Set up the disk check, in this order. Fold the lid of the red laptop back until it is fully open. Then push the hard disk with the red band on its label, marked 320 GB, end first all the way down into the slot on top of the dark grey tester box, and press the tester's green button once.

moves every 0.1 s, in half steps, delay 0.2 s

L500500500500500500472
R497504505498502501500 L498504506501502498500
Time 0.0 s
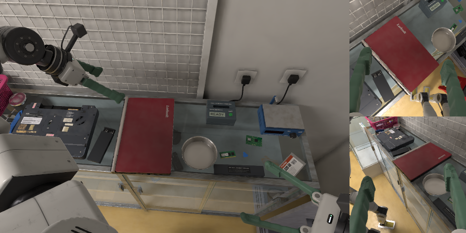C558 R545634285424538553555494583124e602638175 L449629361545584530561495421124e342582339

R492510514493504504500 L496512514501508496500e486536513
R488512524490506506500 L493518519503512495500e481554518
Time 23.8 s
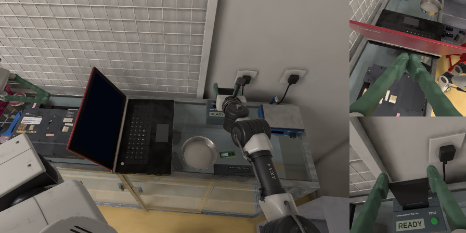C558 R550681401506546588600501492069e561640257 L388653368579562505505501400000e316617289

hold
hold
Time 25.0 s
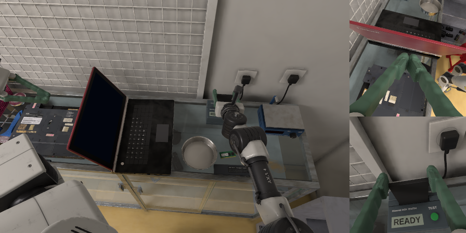C558 R550690400506546588600501492069e560646257 L388653368579562505505501400000e316617289

R500530500
R501526498
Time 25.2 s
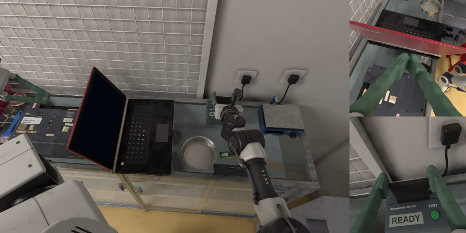C558 R550694400506546588600501493069e560648257 L388653368579562505505501400000e316617289

R501526498
R501534498
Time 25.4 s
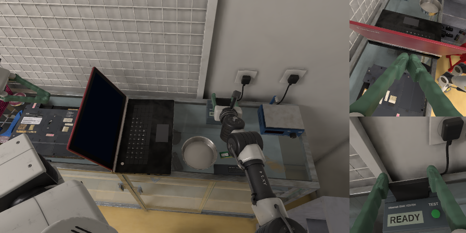C558 R550695400506545589600501492069e559649257 L388653367579562505505501400000e316617289

hold
R502536501494500500500
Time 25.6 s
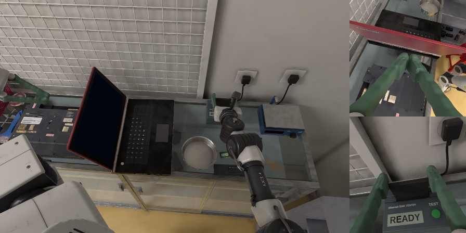C558 R550695400506544590600501492069e559649257 L388653367579562505505501400000e316617289

hold
hold
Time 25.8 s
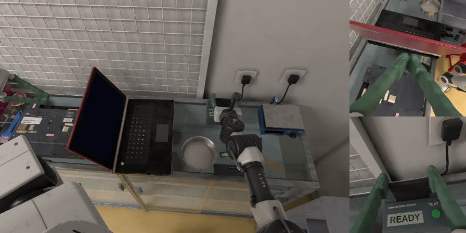C558 R550695400507544590600501492069e559649257 L388653367579562505505501400000e316617289

R501522498
R501510498494500500521
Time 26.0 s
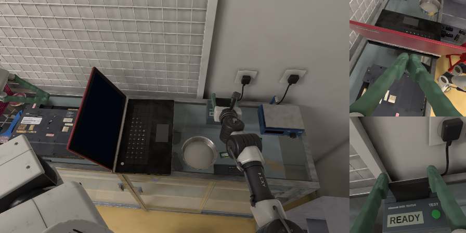C558 R550695400507544590600501492069e559649257 L388653367579562505505501400000e316617289

R502506501
R502506501496500501500
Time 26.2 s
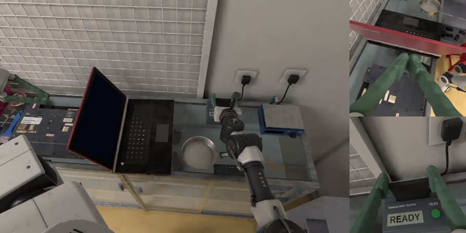C558 R550695400507545589600501492069e559649257 L388653367579562505505501400000e316617289

hold
hold
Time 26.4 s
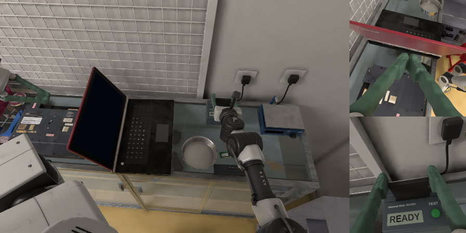C558 R551696400506547588600501492080e559649257 L388653368579562504505501400000e316617289

hold
R499500496499500502500
